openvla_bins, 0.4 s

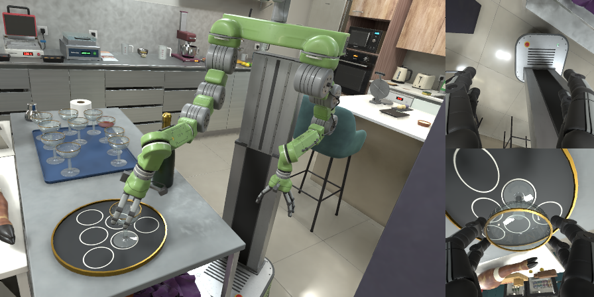R -308 197 955, -47 81 36, 5 43 -90, 96, tips 19 -57 147, 18 55 147, -18 54 147, -18 -57 147. L 227 246 1319, -14 90 42, -86 -32 40, 126, tips 18 74 147, 18 -74 147, -18 -74 147, -18 74 147. Base. Camera 744, 14 -90 -42

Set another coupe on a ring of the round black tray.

134 81 108 128 128 128 214 128 128 128 128 128 128 128 128 128 128 129 128 128 128 128 128 128 128 255 128 128 128 128 128 128 128 128 128 128 128 128 128 128 128
